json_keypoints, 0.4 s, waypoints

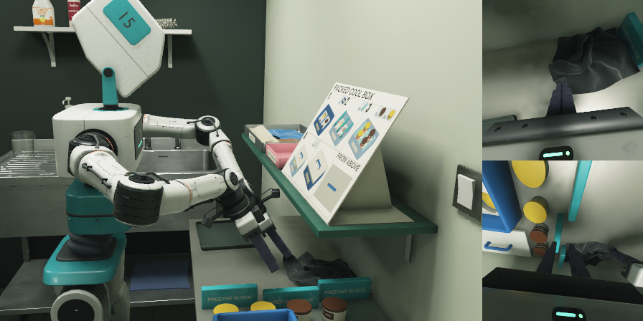R 505 -271 128, 50 2 -86, -3 100 0, 31. L 599 -33 41, 58 1 -82, 2 -100 0, 2. Base. Camera 295 -1350 673, 11 96 -24, 99 -11 1
{"right": {"points": [444.9, -273.2, 232.1, 505.8, -297.0, 128.3, 504.3, -245.6, 128.4]}, "left": {"points": [529.7, -34.5, 139.2, 599.2, -43.8, 41.1, 598.7, -21.7, 41.2]}, "base": [0.0, 0.0, 0.000]}

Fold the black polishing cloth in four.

{"right": {"points": [444.7, -273.4, 231.8, 505.6, -297.2, 128.0, 504.1, -245.9, 128.0]}, "left": {"points": [524.5, -27.5, 140.1, 593.7, -35.6, 41.8, 593.2, -15.6, 41.9]}, "base": [0.2, 0.2, 0.000]}
